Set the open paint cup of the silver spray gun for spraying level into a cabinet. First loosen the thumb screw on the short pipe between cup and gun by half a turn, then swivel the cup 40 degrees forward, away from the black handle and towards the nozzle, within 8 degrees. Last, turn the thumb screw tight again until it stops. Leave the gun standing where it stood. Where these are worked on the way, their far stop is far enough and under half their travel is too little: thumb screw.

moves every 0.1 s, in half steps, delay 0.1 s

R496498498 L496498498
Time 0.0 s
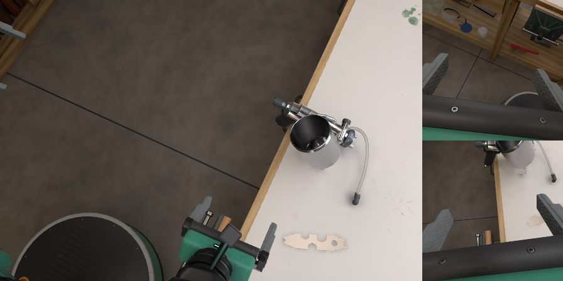C570 R496684282532567567591497459110e470712179 L381686363577562485481499402110e277722377

R504496505502494501500 L517500498500500496500
R519494515504488502500 L550500496500498491500
R533492523505480503500 L579502493502498488500
R540490527507476504500 L596500491502496483500
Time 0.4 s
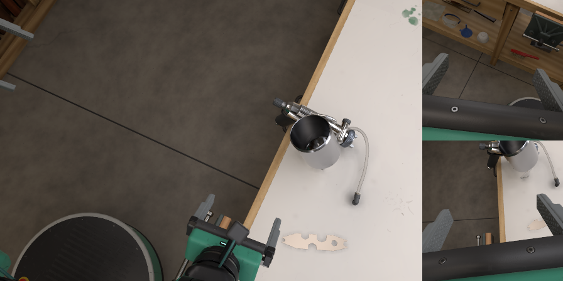C570 R500683285526566571594499467110e472711180 L391687362580558486482501402110e284724377

R542490528507474504500 L603500491502496480500
R541488529507472504500 L603500491502496480500
R541486529509472505500 L601500492503496481500e578524475
R542488528509472505500 L601500492503496481500
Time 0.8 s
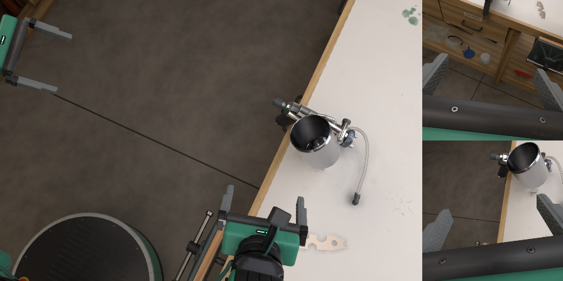C570 R510681292508563578599504486110e477707184 L413687361587548489485504401110e300728374

R542490528506472506500 L603500491503496479500
R541488529506472506500 L603500491503496479500
R539488528507474504500 L602500493502496480500
R540488527509474505500 L602500493503496481500
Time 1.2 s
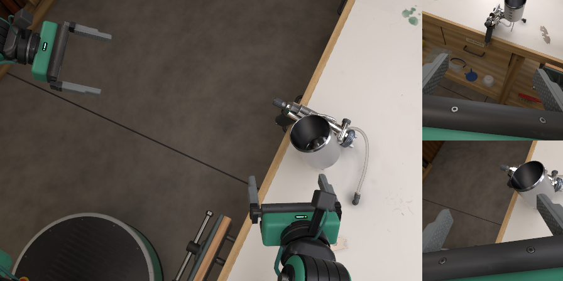C570 R519680298490559580599508507110e483699188 L435687359593536491488508401110e315731368

R540488527509472505500 L601500492502496480500
R542486528509472505500e534420521 L601500492502496480500
R542486528507474504500 L602502493502496480500
R541488525507474504500 L601500492502494480500
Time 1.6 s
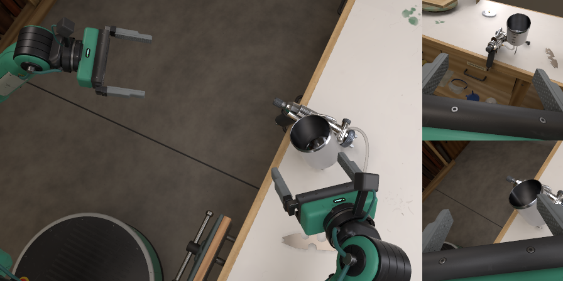C570 R528678304471554579596511527110e490684193 L457688357597524494491511401110e329732360

R540488522507472504500 L601500492502494480500
R543488521508474507500 L600500493503496481500
R546486521506476506500 L600502496503496481500
R545484522507476504500 L599504495502496483500
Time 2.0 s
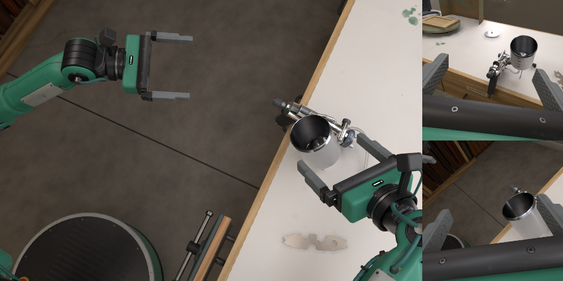C570 R538676309454549574588513546110e495655204 L479688355599511497495514401110e343730353

R538484526510474503500 L597510494501496487500
R537488525509476505500 L593516497500498491500e559446492
R532490520507478504500 L583518498501498494500e552440501
R525488516505482503500 L567516503e548444497
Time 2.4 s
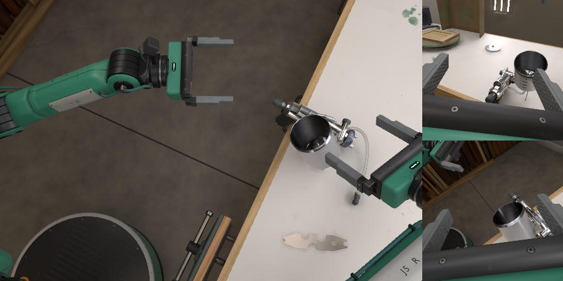C570 R547674314440544567578513561110e499645229 L499692354600504498497515401110e355720350

R513490509504488502500 L541512500499498497500e534462492
R501494503 L514502499
hold
hold
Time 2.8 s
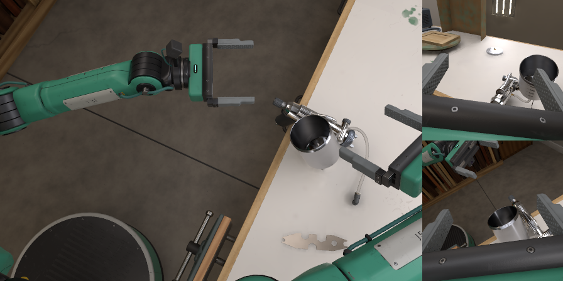C570 R549673316436542564574513566110e500646240 L505694354600503499498515401110e359716349

hold
hold
hold
R490496497
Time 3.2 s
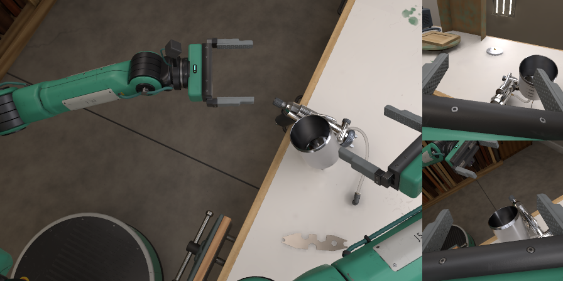C570 R549674316436542564574513566110e500646240 L505694355600503499498515401110e359716349

L496496495
hold
L495496497
hold
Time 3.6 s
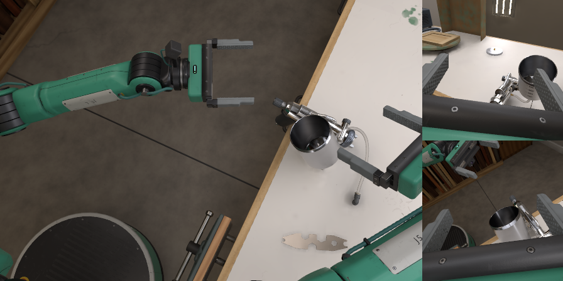C570 R549673316436542564574513566110e500646238 L505693354600503499498515401110e359717348

hold
R495500497 L496502498
R495510497e501520514 L495510497e504506500
R495520497e501532514 L495522497e504520500
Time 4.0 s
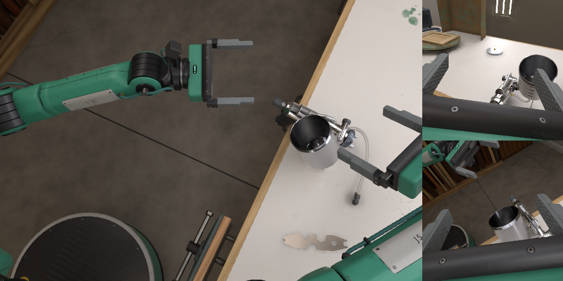C570 R549674316436542564574513566110e500647239 L505695354600503499498515401110e359717348

R494530499e501542514 L496532498e504530500
R494538499e502546513 L498538499e504534500
R494546499e502552513 L496544498e504538500
R495550497e503554511 L496550498e502540501
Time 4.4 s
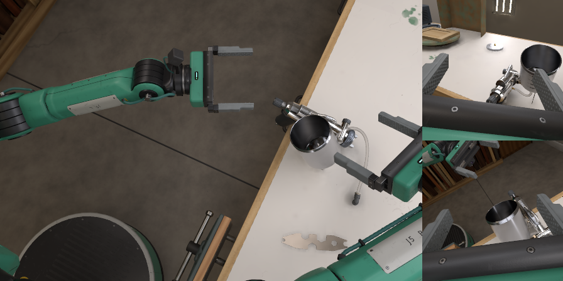C570 R549683316436542564574513566110e500655239 L505703354600503499498515401110e359726348

R495548497e502554513 L495548497e502540501
R495544497e502550513 L496544498e504538502
R494540499e502550513 L496540498e504538500
R494540499e502550513 L496540498e504538500
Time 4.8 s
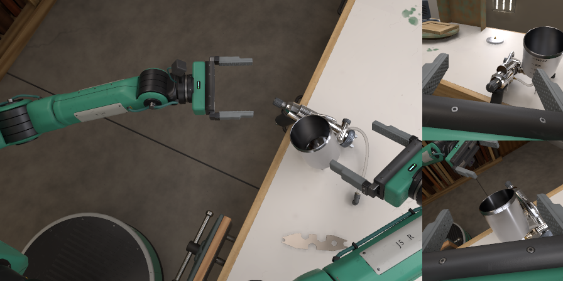C570 R549693316436542564574513566110e500665238 L505714354600503499498515401110e359735348

R494540499e502550513 L495540497e504538500
R494538499e502548513 L496540498e504536502
R494540499e500550512 L496540498e504536502
R495540497e500550512 L496538498e504538500
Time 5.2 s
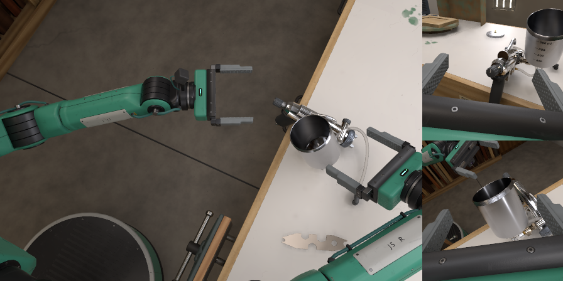C570 R549702316436542564574513566110e500674238 L505723354600503499498515401110e359744348

R495542497e502550513 L496540498e504540500
R495542497e502552513 L496542498e504540500
R494542499e502552513 L496544498e502540501
R494542499e502552513 L496542498e502540501
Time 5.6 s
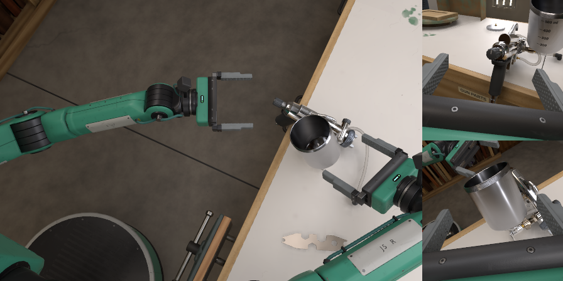C570 R549712316436542564574513566110e500684239 L505732354600503499498515401110e359754348

R494544499e502552513 L496544498e503540499
R495542497e502552513 L496542498e503540499
R496542498e502552513 L496542498e502540501
R496540500e500552512 L496540498e502540501
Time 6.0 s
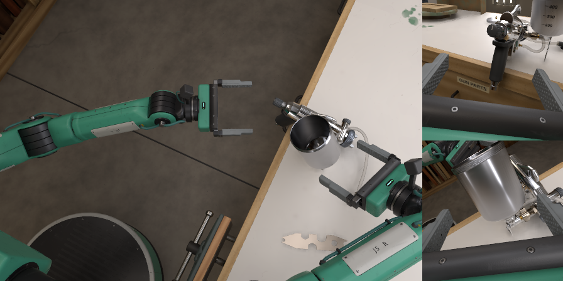C570 R549722316436542564574513566110e500693239 L505742354600503499498515401110e359763348

R494542499e500552512 L496542498e502540501
R495542497e501552510 L496542498e503542499
R495542497e500552512 L496542498e503540499
R495536497e500548512 L496536498e504538500
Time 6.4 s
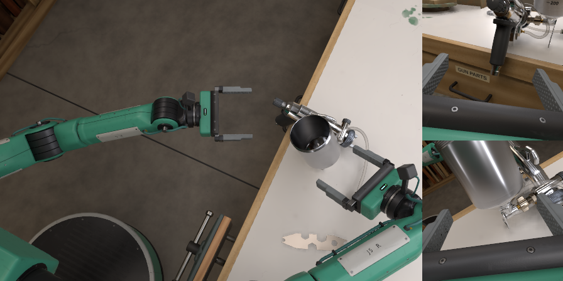C570 R549731316436542564574513566110e500703239 L505751354600503499498515401110e359773348

R494528499e499546513 L496528498e504534502
R496516500e500534512 L496518498e504522500
R496508500e502520513 L496508498e503508499
Le503498499
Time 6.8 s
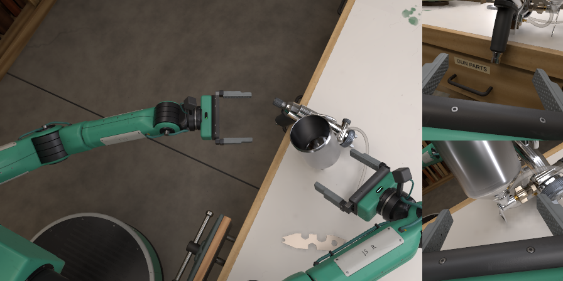C570 R549735316436542564574513566110e500709239 L505756354600503499498515401110e359779348

R495500497
hold
hold
R494500499 L498498499500500500466
R489514496499498497500 L512498500e511472509
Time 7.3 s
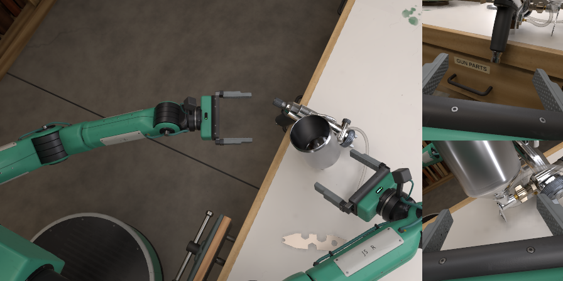C570 R549736316436542564574513566110e500709239 L505756354600503499498515401110e359779348

R482530495 L527498501501500503460e522448514
R475540500 L536498501501500503460e531436510
R472538505 L536498501e531432506
R479522505 L520498502e518442512
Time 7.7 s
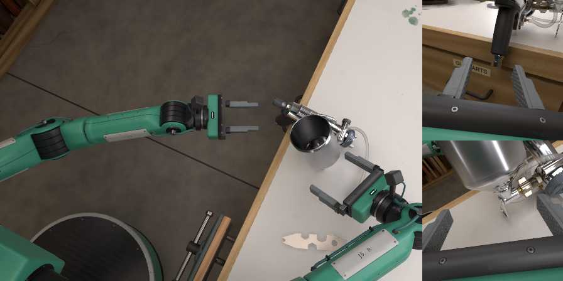C570 R546743316436543564574512566110e500710233 L511756354600505498498515401041e364768351

R490506501 L504496500e506456517
Le498468517
L495496497500500500476e501470514
R491500500 L504498497e507458508
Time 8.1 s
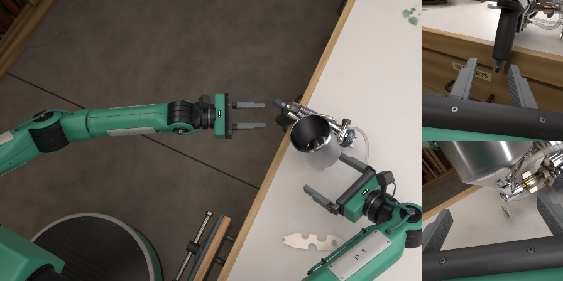C570 R544745316436543564574512566110e500710233 L514756355600505498498515401030e364761354

R484504505 L515498497e521438500
R483504506 L517498498499498502500e526436494
R485502506 L510496499e516452493
R490500506 L499496497500500500500e511474497
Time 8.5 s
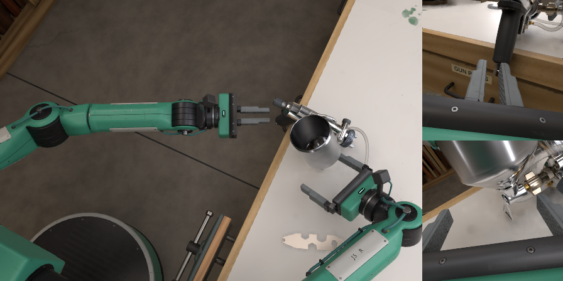C570 R542746317436543564574512566110e500710231 L517756355600505499498515401017e368751354

R490498510 Le505486498
R490498515
R491496516
R492498514
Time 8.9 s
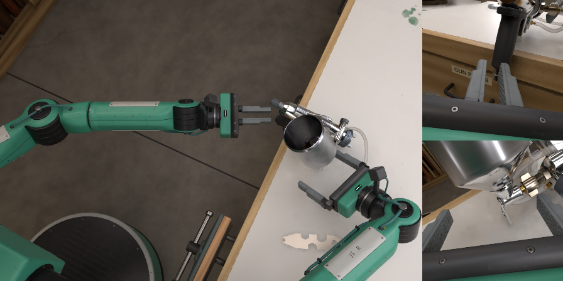C570 R541746320436543564574512566110e500709232 L517756355600505499498515401017e368750354

R491496511
hold
R495496502
hold
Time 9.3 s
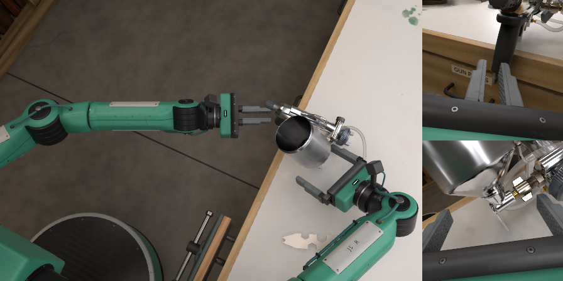C570 R540746322436543563574512566110e500709233 L517756355600505499498515401017e368750354

L496498498
hold
hold
hold
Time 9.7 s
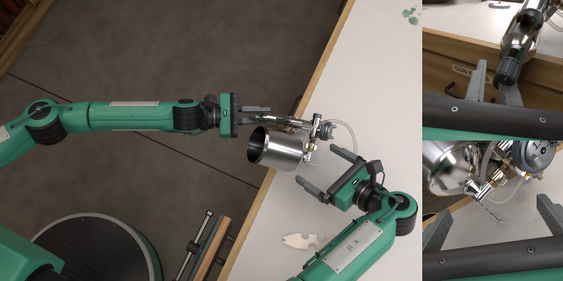C570 R540746323436543563574512566110e500709233 L517757356600505499498515401016e368750354

R497496496
hold
R497496496
hold
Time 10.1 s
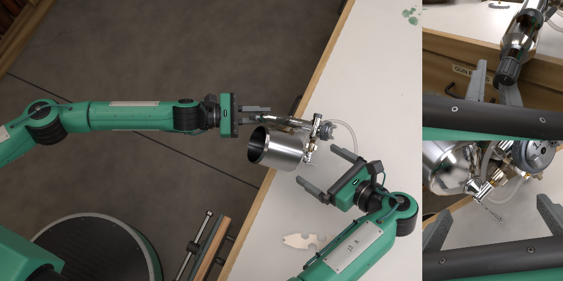C570 R540746322436543564574512566110e500709233 L517757356600505499498515401016e368749354

hold
R499480486503496490500
R499460472504494480500
R497446464505494471500
R494446465507494467500
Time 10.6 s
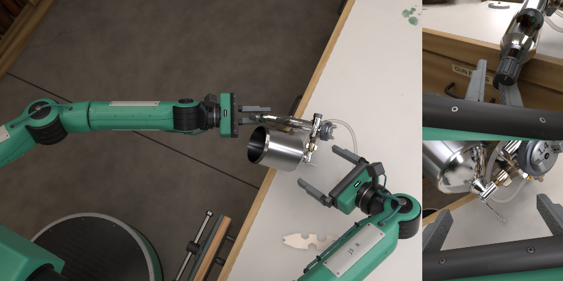C570 R541741319438547563573504568110e498706227 L517757355600505499498515401016e368749354

R489450471506492464500
R481456480506492464500
R471462491506492464500
R465468497508492465500
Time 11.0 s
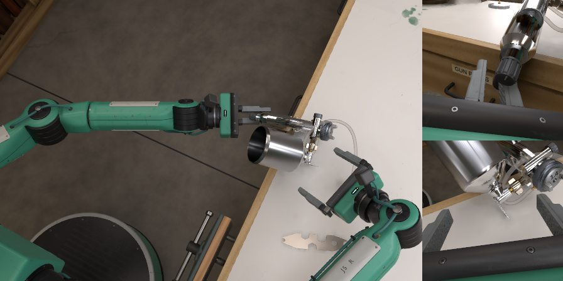C570 R539732314449559563568483572110e496703216 L517757355600505499498515401016e368749354

R461470501508492465500
R458470502507492467500
R456472505505492466500
R455476507505492466500
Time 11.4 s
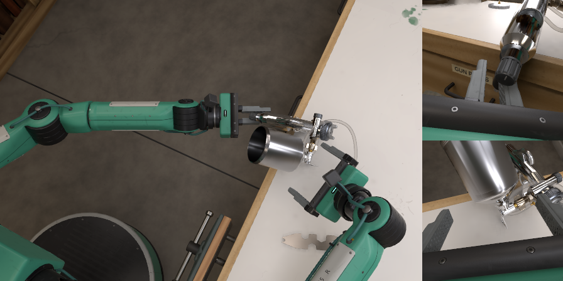C570 R531726314461567563557463574110e494705207 L517757355600505499498515401016e368749354

R449482518507492467500
R444492526507492472500
R446506532504496480500
R453514531502498488500
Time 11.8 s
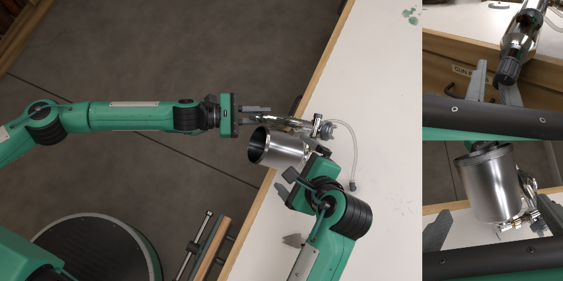C570 R521723318473572564543449575110e493707203 L517756355600505499498515401016e368749354

R471510520
hold
hold
hold
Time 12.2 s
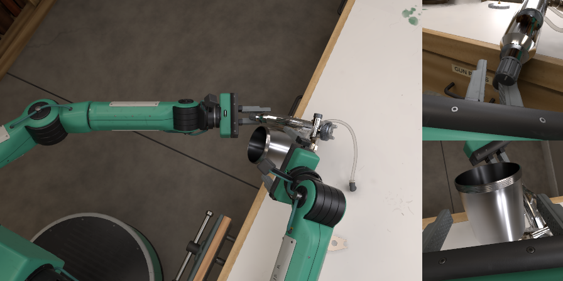C570 R517726322475572565541447574110e493707203 L517757355600505499498515401016e368749354

R490518518499500497500
R485536535499500497494
R484540537
R487530527500500500496
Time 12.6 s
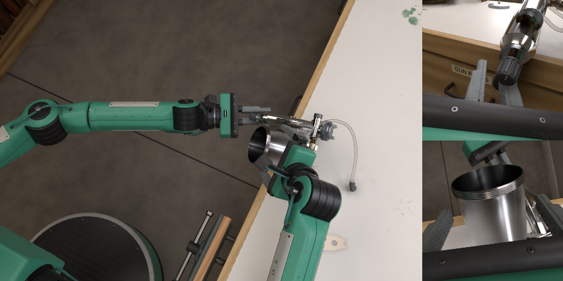C570 R515731327476573564540447575104e493704206 L517756355600505499498515401016e368749354

R491518516
R492510510
hold
hold
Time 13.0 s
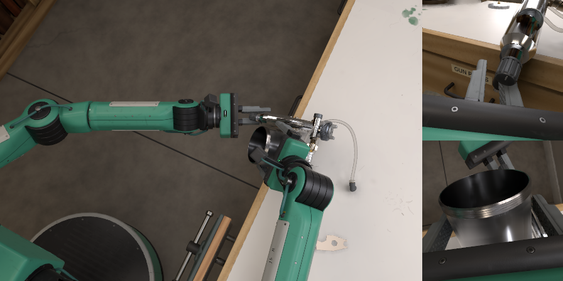C570 R514735331476573564540447575100e493703208 L517756355600505499498515401016e368749354

hold
R496498498501500498460
R496498498501500498460
R496498498500500500460
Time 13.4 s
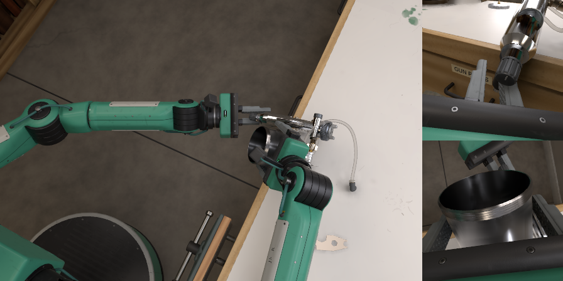C570 R514735331476573564540447575085e493703208 L517756355600505499498515401016e368749354

R498496499500500500490
R496496498500500500490
R496496498500500500490
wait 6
R496496500
hold
hold
R504488500500500509500 L496498498
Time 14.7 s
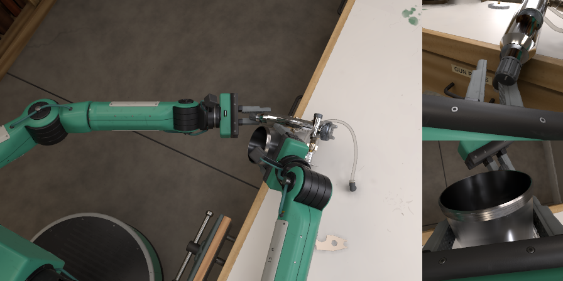C570 R514735331476573564540447575085e493703208 L517756355600505499498515401016e368749354

R513478501498500520500 L495498497500500500509
R521474503496502528500 L484498496
R526474503497504530500 L472494493501502503514
R529476502497504530500 L463488493
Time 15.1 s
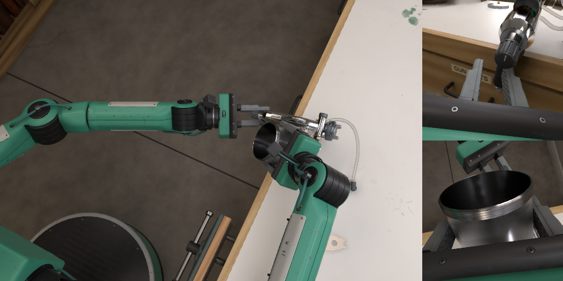C570 R518730331463569563549457576086e494700214 L515756355600506498497515401038e365751357

R530478503497504530500 L460482489502504501519
R531480501497504530500 L460480482499506502500e469506531
R531482501497504530500 L460476478498506504519e472496530
R530484496500504530500 L463474473498508504500e477484529
